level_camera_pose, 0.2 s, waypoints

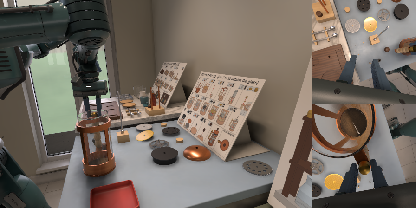R -238 199 699, 0 100 1, -100 0 -9, 27. L -275 56 921, 41 91 -9, -23 1 -97, 32. Base. Camera 367, -1 24 97, 100 6 0
R441550425500600501400500491027 L431514480541591491477501403032 B500500500

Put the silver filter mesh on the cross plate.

R441550425500600501401500487013
